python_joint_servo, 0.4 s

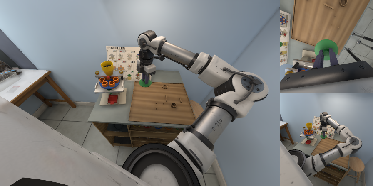R joints 33 105 -75 109 -71 99 114, 649 182 1034, 0 0 -100, -58 -82 0, 19. Torso joints 611. Base. Camera 242 33 1401, 61 28 -74, 41 -91 0
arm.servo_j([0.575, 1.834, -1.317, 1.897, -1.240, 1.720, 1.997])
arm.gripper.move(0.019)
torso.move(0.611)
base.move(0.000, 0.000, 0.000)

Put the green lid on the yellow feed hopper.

arm.servo_j([0.312, 1.921, -1.342, 1.674, -1.196, 1.747, 2.068])
arm.gripper.move(0.011)
